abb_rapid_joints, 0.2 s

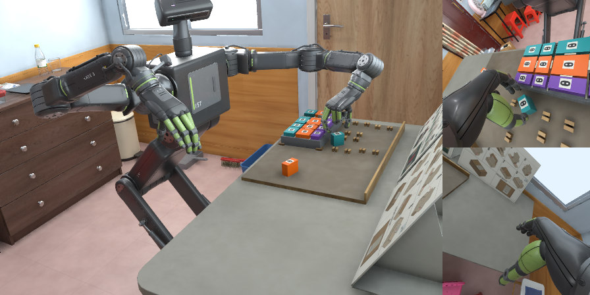R joints 35 106 -8 110 102 -75 18, 377 -442 251, 0 0 -100, 100 0 0, 96, tips 15 -12 123, 21 106 124, 4 106 125, -13 107 122, -28 104 102. L joints 88 32 -82 60 121 -101 -96, 512 177 79, 0 0 -100, 63 78 1, 51, tips 15 -14 124, 24 -80 125, 6 -80 126, -10 -40 66, -21 -39 60. Torso joints 340. Camera 1075 -1122 658, -58 70 -41, 79 60 -10
T_ROB_R: MoveAbsJ [34.9,106.2,-8.4,110.4,102.0,-74.7,17.9], vmax, fine, tool0;
T_ROB_R: g_MoveTo 96.0;
T_ROB_R: Set_thumb [14.9,-12.0,123.1];
T_ROB_R: Set_index [21.1,105.6,124.2];
T_ROB_R: Set_middle [3.9,106.3,125.3];
T_ROB_R: Set_ring [-12.5,106.7,121.6];
T_ROB_R: Set_little [-28.2,104.4,102.2];
T_ROB_L: MoveAbsJ [87.8,31.7,-81.7,60.1,121.5,-100.5,-95.6], vmax, fine, tool0;
T_ROB_L: g_MoveTo 50.7;
T_ROB_L: Set_thumb [15.1,-14.0,124.4];
T_ROB_L: Set_index [23.5,-79.7,125.4];
T_ROB_L: Set_middle [6.1,-79.7,125.8];
T_ROB_L: Set_ring [-9.7,-40.0,65.8];
T_ROB_L: Set_little [-21.5,-38.8,60.0];
Set_torso [340.3];

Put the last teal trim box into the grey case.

T_ROB_R: MoveAbsJ [34.6,106.2,-8.1,110.3,102.1,-74.8,17.9], vmax, fine, tool0;
T_ROB_L: MoveAbsJ [87.3,32.1,-83.3,60.0,122.4,-98.9,-96.7], vmax, fine, tool0;
T_ROB_L: g_MoveTo 50.0;
T_ROB_L: Set_thumb [15.4,-14.3,124.5];
T_ROB_L: Set_index [23.5,-79.9,125.4];
T_ROB_L: Set_middle [6.1,-78.7,125.8];
T_ROB_L: Set_ring [-9.8,-40.0,66.0];
T_ROB_L: Set_little [-21.3,-38.8,60.0];
